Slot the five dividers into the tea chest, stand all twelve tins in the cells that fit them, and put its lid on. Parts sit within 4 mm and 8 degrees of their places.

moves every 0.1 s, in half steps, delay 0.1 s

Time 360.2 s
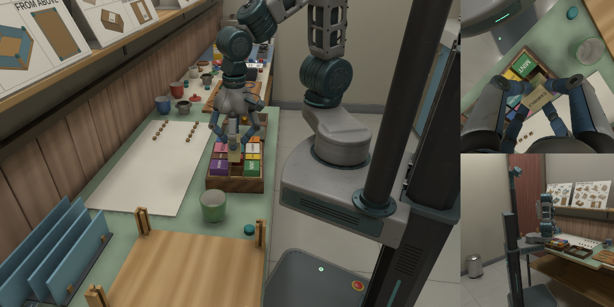C532 R500609440499600501400499508031t500474655i532500657m500524655r469500657e558507467

hold
Ri485500494
Rt500503499
R500500500
R500504500500498500500
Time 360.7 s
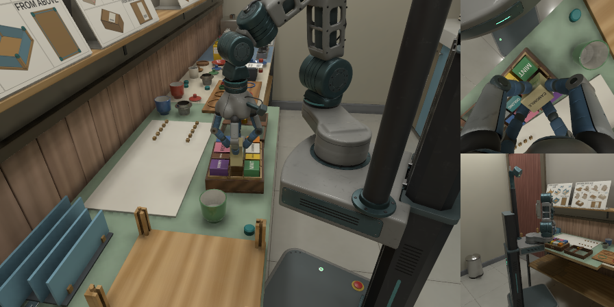C532 R501611440500600500400500508031t500474656i532500657m500524655r469500657e557507466

R498508502502496500500
R498512502
R500516500
R502522500
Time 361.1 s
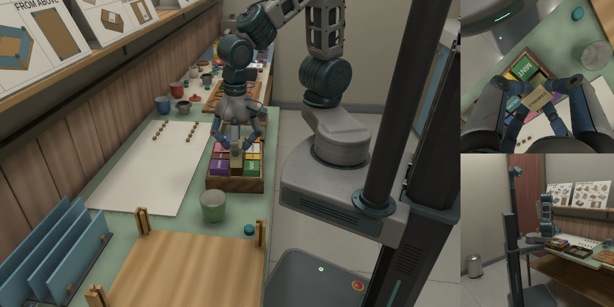C532 R501613440500600501400499506031t500474656i532500657m500524655r469500657e555508465

R500524500
R500526500
R500528500
R500528500500500502500
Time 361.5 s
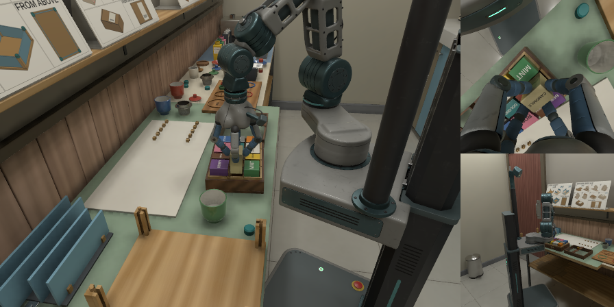C532 R501618440500600501400500506031t500474656i532500657m500524655r469500657e553508464

R500524500
R502518500
R500510500i485499494
R500504500i485499494r515499494
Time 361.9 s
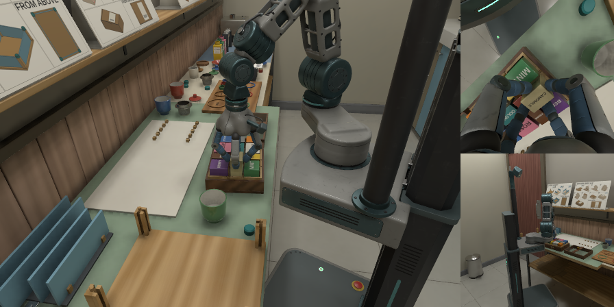C532 R501623440499600501400499506031t500474656i532500657m500524655r469500657e550509463

Ri485499494r515499494
Ri485499494r515499494
Ri485499494r515499494
R500500500t500502499i489499496m500496498r511499496
R500504500t500501500i496500499m500499500r504500499
R500506500t500499500i501500500m500501500r499500500
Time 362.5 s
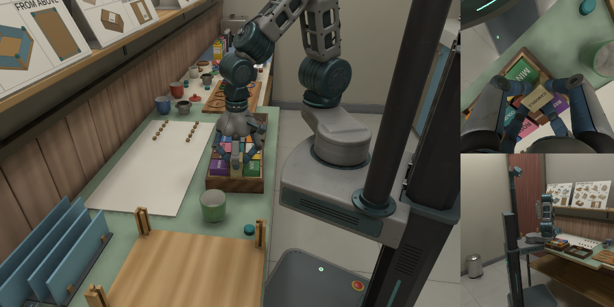C532 R501624440499600501400499506031t500474656i532500657m500524655r468500657e549509462

Rt500497500i503500500m500503500r497500500
Rt500495500i505500500m500505500r495500500
Rt500490501i508500500m500511501r492500500
Ri504500500m500511502r495500500
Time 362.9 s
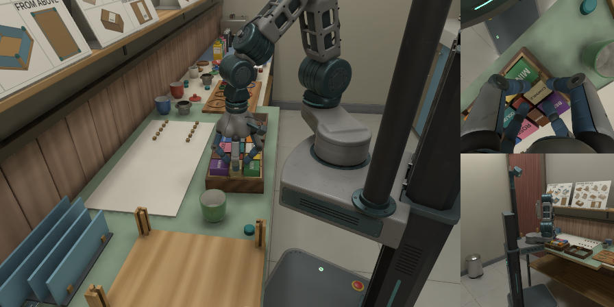C532 R501624440499600501400499506042t500468656i537500658m500530656r463500658e549509462

Rt500494501r498500500
R500498502t500504501i493500500m500498501r507500500
R501488518500496500500t500510501i488500500m500491501r512500500
R504478539500492500500t500502500i497500500m500499500r503500499
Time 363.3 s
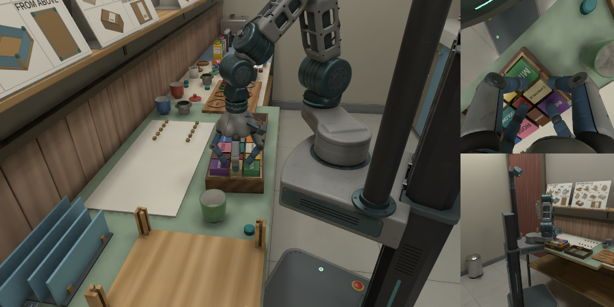C532 R501624441499600501400499505050t500465657i536500658m500535657r464500658e549509462

R507482566500486498500t500504499i493500498m500493498r508500498
R508490584500480498500t500503500i495500500m500496500r504500500
R508496597500478500500t500504499i495500499m500495499r505500499
R510500599500478500500t500506498i492500497m500492497r508500497
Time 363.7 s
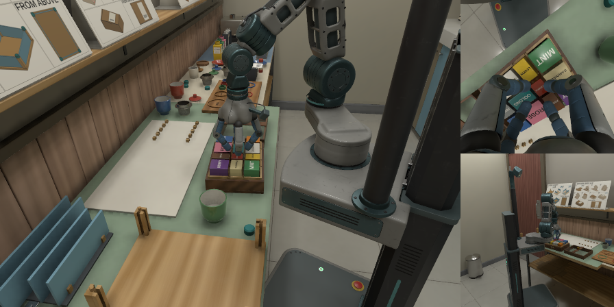C532 R503620456499600501400499493038t500472657i529500657m500528657r472500657e555508467

R512504601500476498500t500499500i501500500m500501500r499500500
R510504601502476498500t500502500i497500499m500497499r503500499
R510504599502478500500t500504499i493500498m500494498r506500498
R510504599502478500500t500508497i489500496m500489496r511500496
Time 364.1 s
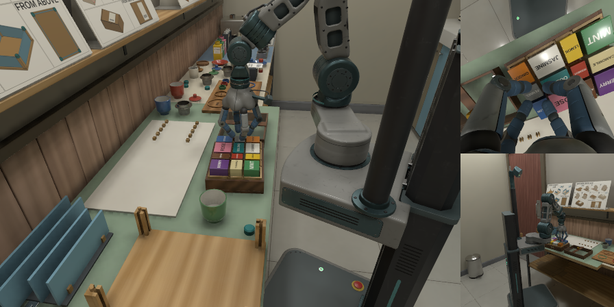C532 R505621477500600500403500476032t500474656i525500656m500525656r475500656e559508472

R510504601500476500500i490500496r510500496
R508504601500476500500t500495502i507500503m500507503r493500503e497514532
R510504599502476500500m500510505r490500505e496516534
R510502597502476500500t500494503e494518536
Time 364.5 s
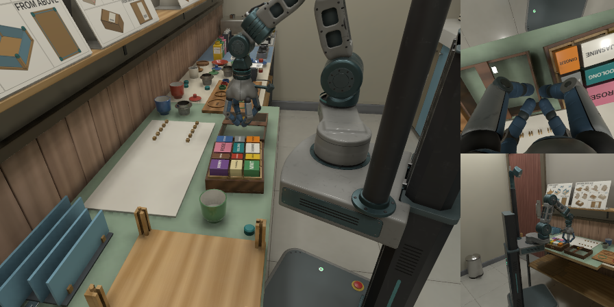C532 R507622499500600499409500460024t500477655i520500654m500520654r480500654e559510478

R508502597502478500500m500504502
R507504590502480500500
R508504574502482500500
R505502556502486500500
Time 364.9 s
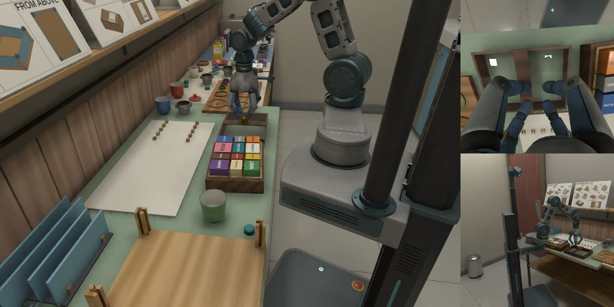C532 R509623519500600499416500445034t500473657i527500657m500526657r474500658e557514486

R503500531
hold
hold
hold
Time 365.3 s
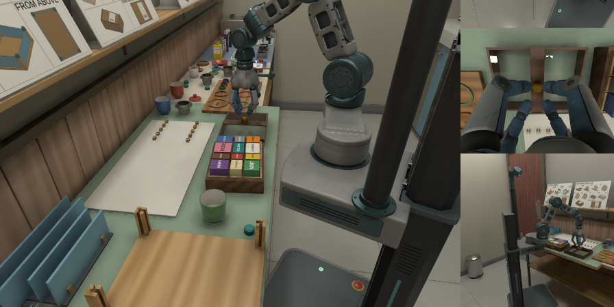C532 R510623525500600500419500441034t500473657i527500657m500526657r474500658e556515489

hold
R498520500
R498538500
R498542500
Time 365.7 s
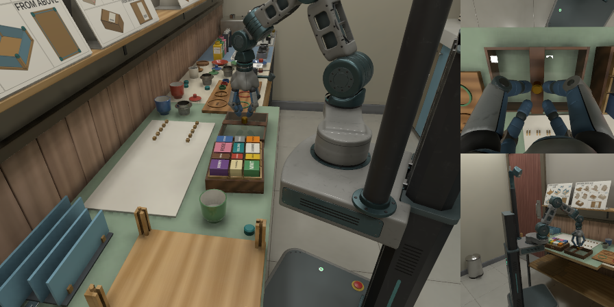C532 R509627525500600500419500442034t500473657i527500657m500526657r474500658e554516491

R500534500t500506500i495500501m500494500r506500500
R500524500500500500500t500512500i489500501m500488500r512500500
R500516500t500512500i489500500m500488500r513500500
R500508500t500502499i496500498m500496498r504500498
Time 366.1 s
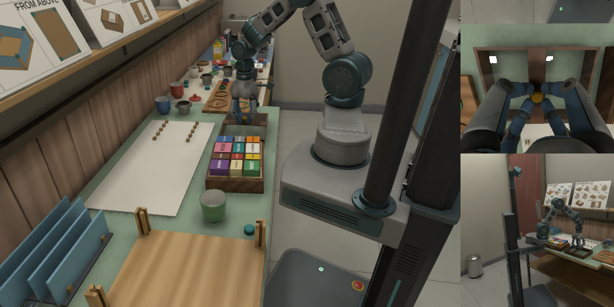C532 R509632525500600500419500442020t500481659i520500659m500520659r481500659e552518493

Rt500509494i485500491m500485491r515500491
Rt500518488i473500482m500472481r527500481
Rt500520488i471500481m500470480r530500480
R500498500t500514492i478500487m500477486r522500486
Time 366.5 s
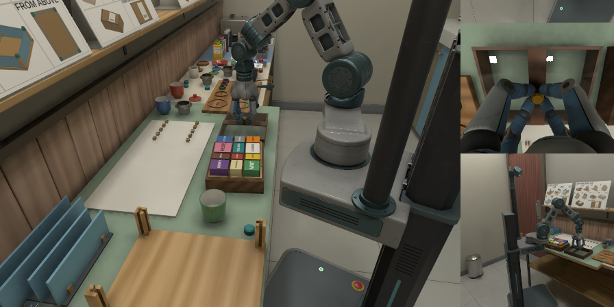C532 R509633525500600500419500442018t500482656i519500657m500518657r482500657e551519493

R500486500r522500487
R498470500
R498450500
R499436496
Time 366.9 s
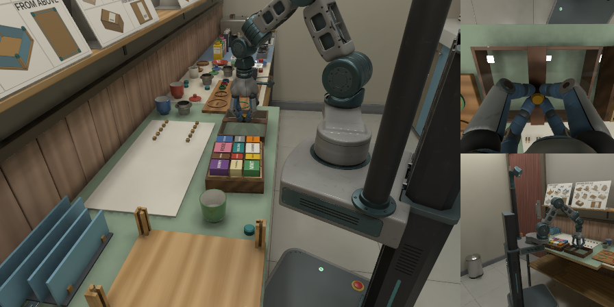C532 R509627525500600500419500442018t500482656i519500657m500519657r482500657e554516491

R499426484t500516491i475500485m500474484r525500484
R496422465500498500500t500518490i472500482m500471481r528500482
R492434440t500520488i469500479m500468478r531500479
R489454417498496498500
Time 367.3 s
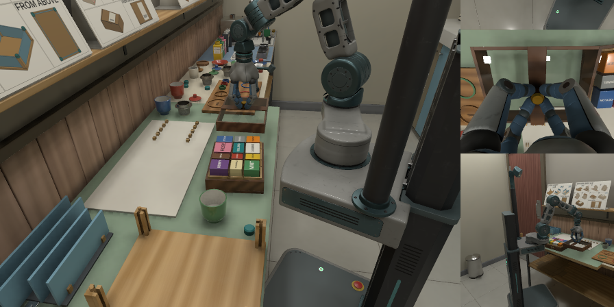C532 R509613519499600501419500441017t500482656i519500656m500518657r482500656e559512485

R490474403498496498500
R488488399500496500500i469500480
R489494397500496500500
R489496397498496500500
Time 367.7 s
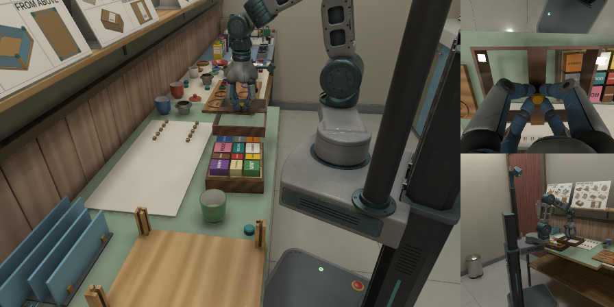C532 R506609499500600501421501439017t500482656i519500656m500518657r482500656e565508476

R486496398498496500500
R486498398498496500500
R488502399498496500500
R488508403498496500500
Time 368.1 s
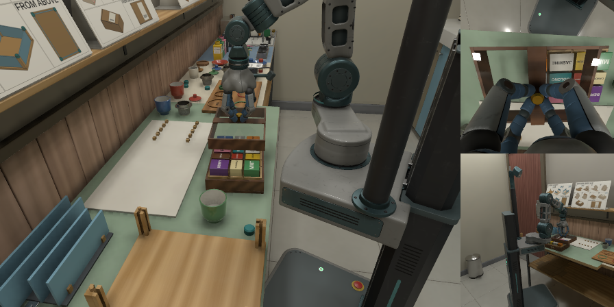C532 R503608477500600501422500437017t500482656i519500656m500518657r482500656e566507472

R490518415498496500500
R493526432
R495532457498498500500
R498532477
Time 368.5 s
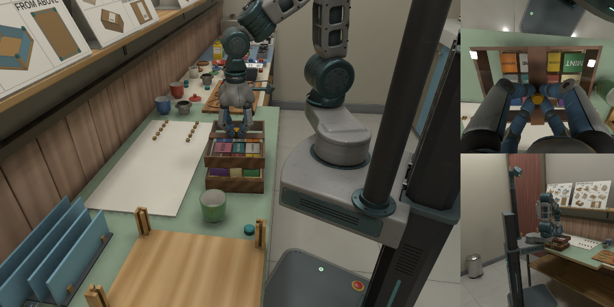C532 R501613460500600501424500435017t500482656i519500656m500518657r482500656e561507470

R499520492
hold
hold
hold
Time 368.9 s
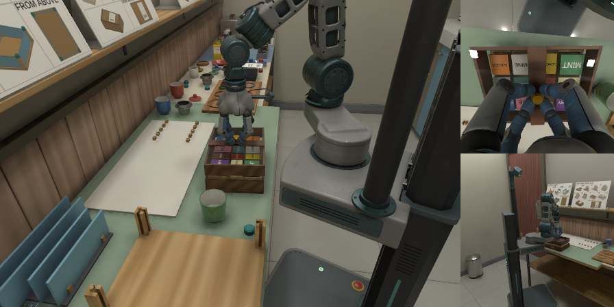C532 R501617458500600500424500435017t500482656i519500656m500518657r482500656e557507469

R500490502
R500480502498500502500
R500478502
R502482500
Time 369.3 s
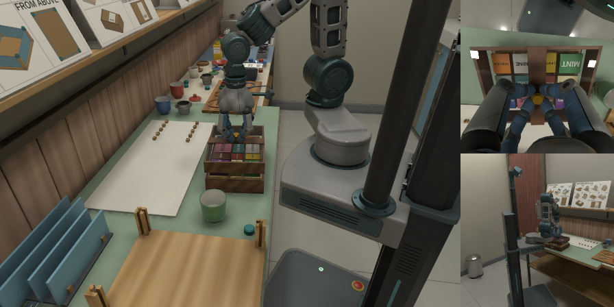C532 R501614459499600499424499435017t500482656i519500656m500518657r482500656e559507469

R500496500
R500510500
R500520500
R500524500
